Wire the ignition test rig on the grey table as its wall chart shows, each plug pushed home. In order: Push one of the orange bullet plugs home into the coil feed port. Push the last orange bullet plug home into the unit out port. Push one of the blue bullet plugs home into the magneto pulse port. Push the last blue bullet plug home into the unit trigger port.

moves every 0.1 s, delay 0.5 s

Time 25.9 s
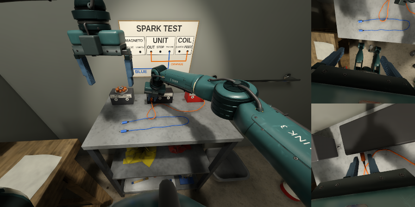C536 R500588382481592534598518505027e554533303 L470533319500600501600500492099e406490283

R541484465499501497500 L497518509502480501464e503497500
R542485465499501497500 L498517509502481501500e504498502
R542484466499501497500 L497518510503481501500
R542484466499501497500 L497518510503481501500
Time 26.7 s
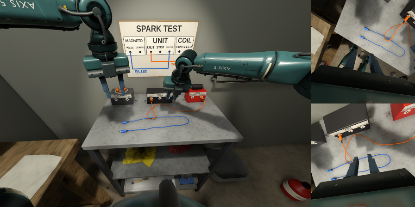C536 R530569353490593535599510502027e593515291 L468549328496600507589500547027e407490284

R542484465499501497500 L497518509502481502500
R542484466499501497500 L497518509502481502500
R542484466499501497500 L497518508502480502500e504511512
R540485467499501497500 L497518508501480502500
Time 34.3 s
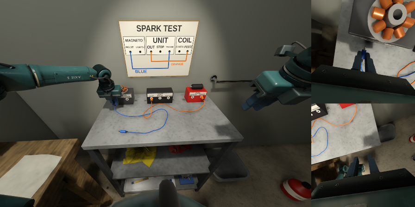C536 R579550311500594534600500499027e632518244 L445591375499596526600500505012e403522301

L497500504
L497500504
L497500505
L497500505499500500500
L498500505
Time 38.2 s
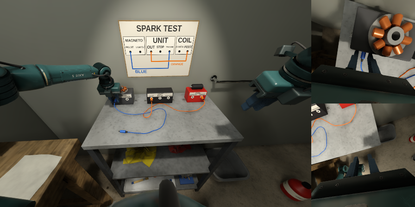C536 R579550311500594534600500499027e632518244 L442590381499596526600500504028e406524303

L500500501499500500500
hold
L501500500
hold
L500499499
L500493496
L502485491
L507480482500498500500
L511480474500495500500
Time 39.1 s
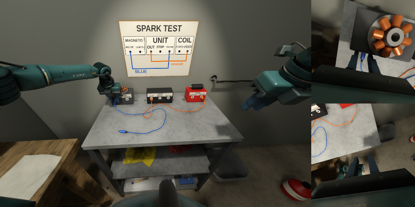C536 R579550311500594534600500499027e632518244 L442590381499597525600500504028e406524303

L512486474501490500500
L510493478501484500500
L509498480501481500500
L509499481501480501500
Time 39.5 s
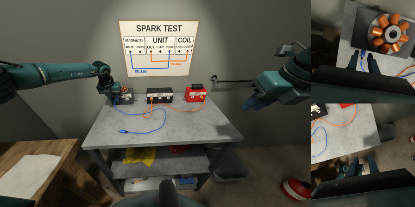C536 R579550311500594534600500499027e632518244 L443586379499597526600500504028e404521301

L510500481501480501500
L510500481501480500500e507490501
L509501480501480500500
L509501480501480501500
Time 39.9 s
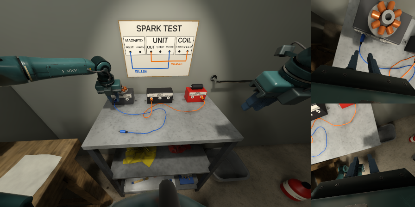C536 R579551311500594534600500499027e632518244 L448581367493596527597500525028e402516298

L510501480501480501500
L510501481501480501500
L510501480500480501500
L509501480500480501500
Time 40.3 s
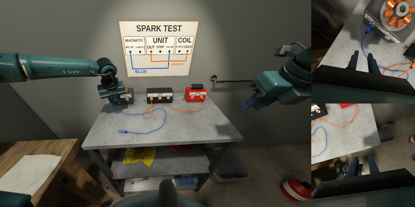C536 R579551311500594534600500499027e632518244 L451581360486596525587500549028e404513298

L510501480501480501500
L510502480501480501500
L510502480500480501500e511493503
L510503480500480501500
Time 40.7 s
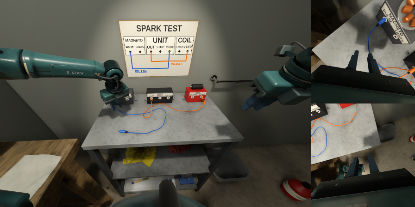C536 R579550311500594534600500499027e632518244 L455582351477595521566500575028e408510300

L509503481500481501500
L509504482500482501500
L509506483500485501500
L508508484500489501500
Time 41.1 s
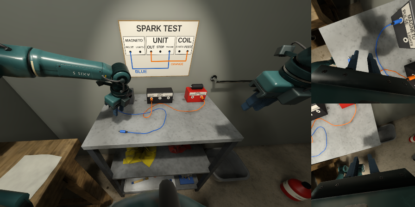C536 R579550311500594534600500499027e632518244 L459582342470595514542500591028e412508301

L506510488500494500500
L504511492
L502509496
hold
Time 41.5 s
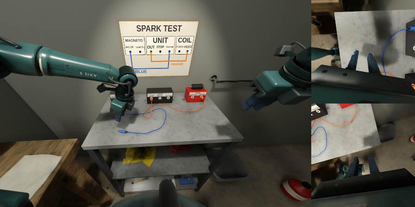C536 R579550311501594534600500499027e632518244 L463584335467594507520500598028e417507303

hold
hold
L499507500
L498514499
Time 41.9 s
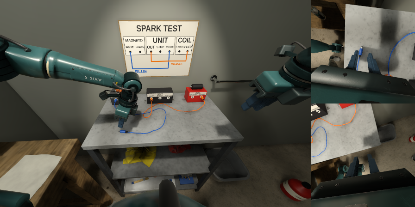C536 R579550311500594534600500499027e632518244 L465588330466594504512500599028e418509304

L498520498
L498521498500501500500
L499518499e504506504
L499514500
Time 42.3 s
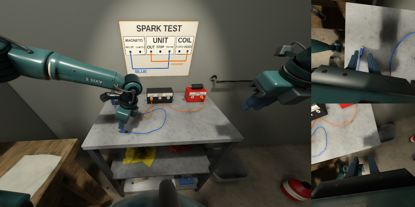C536 R579550311500594534600500499027e632518244 L465589330466594504512500599028e418509304

L500508500
L500505500
hold
hold
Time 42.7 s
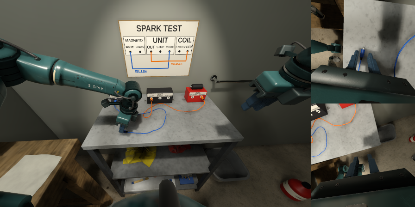C536 R579550311500594534600500499027e632518244 L464597330466594504513500599028e419513306

L500500500500500500473
hold
hold
hold
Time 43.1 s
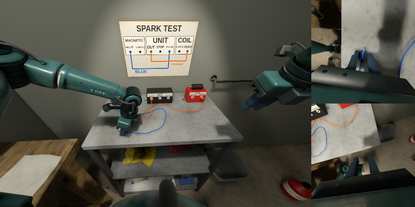C536 R579551311500594534600500499027e632518244 L464600330466594504513500599027e420514307

hold
hold
hold
hold
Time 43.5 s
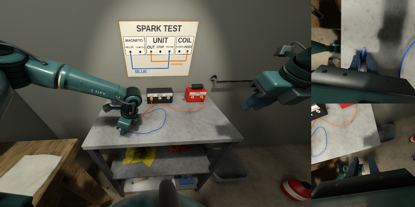C536 R579551311500594534600500499027e632518244 L464600330466594504513500599012e420514307

L501492500500501500500
L502484502501504500500
L506478505501509500500
L511477509502513500500
L518479514502516500500
L523483519502518499500
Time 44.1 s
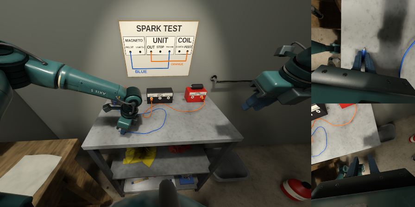C536 R579551311500594534600500499027e632518244 L464598330466594505514500599011e420513306

L528490521502519499500
L529495522503519499500
L530499522503519499500
L530500522502519498500e519503506
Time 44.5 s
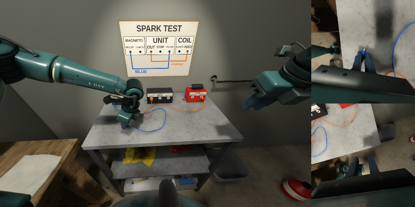C536 R579551311500594534600500499027e632518244 L470589334468594514534497594011e421509305

L530501522502519498500e518503505
L530500522502519498500
L530500522502519498500
L531501522502519498500
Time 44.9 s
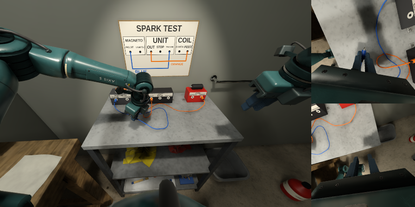C536 R579551311501594534600500499027e631518244 L481587342474594524555494583011e428510308

L531501521502519498500
L530501521502519498500
L530501521502518497500
L531501521502518497500
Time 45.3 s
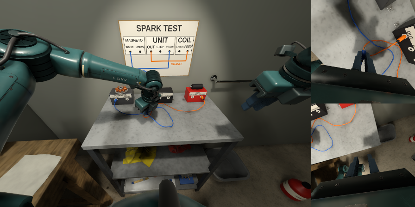C536 R579550311501594534600500499027e631518244 L495587352485593532578491562011e436512310

L531500521501519497500
L530501521501519498500
L527502520501518498500
L525502520501516497500
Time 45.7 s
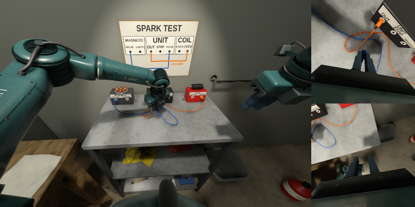C536 R579550311501594534600500499027e632518244 L509588361498593537591487539011e443516312

L521502520501511498500
L517503519501506499500
L511504516
L505504513500501500500
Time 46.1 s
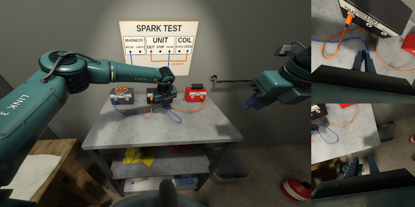C536 R579550311501594534600500499027e631518244 L521588370511593537598484513011e450522314

L502503508
hold
hold
hold
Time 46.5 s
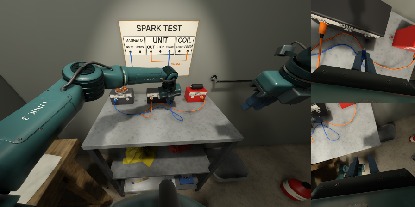C536 R579550311500594534600500499027e631518244 L527589377515592536598482505011e458528314

hold
hold
L499500501
L498500503
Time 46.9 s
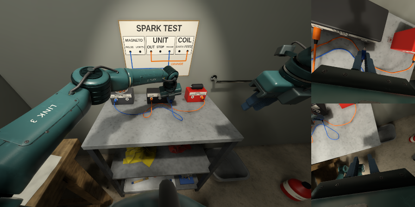C536 R579550311500594534600500499027e631518244 L528590378515592536598482504011e460530314

L497500504
L498500505
L498500505
L498500505
L498500506
L499500506
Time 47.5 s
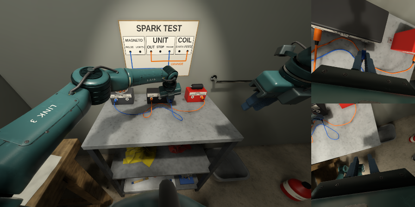C536 R579550311500594534600500499027e632518244 L527590380515592536598482504011e460530314

L499500506
L499500506
L499499506
L499499507
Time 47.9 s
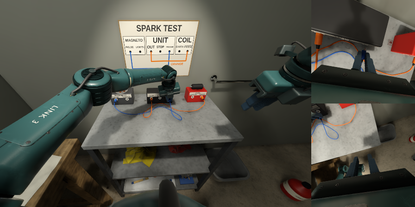C536 R579550311500594534600500499027e632518244 L526590382515592536598482504011e461531313

L499499508
L499499510
L499499511
L499500512
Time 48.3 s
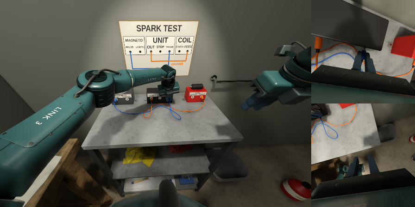C536 R579550311500594534600500499027e632518244 L526590384515592535598483504011e463532313

L499500510
hold
hold
L499499506
